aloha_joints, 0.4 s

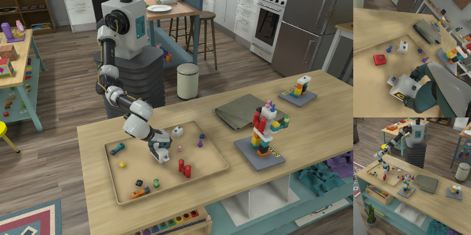R joints 36 46 60 74 -96 -80, 469 -499 64, 0 0 -100, 44 90 0, 38, tips 15 20 124, 24 73 125, 6 73 125, -10 41 57, -22 42 51. Torso joints 349. Base. Camera 885 -1136 833, -36 70 -62, 89 46 -1
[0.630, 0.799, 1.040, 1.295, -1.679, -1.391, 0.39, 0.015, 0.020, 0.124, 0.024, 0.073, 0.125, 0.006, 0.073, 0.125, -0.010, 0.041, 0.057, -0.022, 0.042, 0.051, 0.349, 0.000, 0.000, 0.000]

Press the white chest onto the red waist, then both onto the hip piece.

[0.586, 0.821, 1.212, 1.231, -1.729, -1.095, 0.24, 0.019, 0.055, 0.113, 0.022, 0.055, 0.120, 0.005, 0.056, 0.119, -0.011, 0.042, 0.056, -0.022, 0.042, 0.051, 0.349, 0.000, 0.000, 0.000]
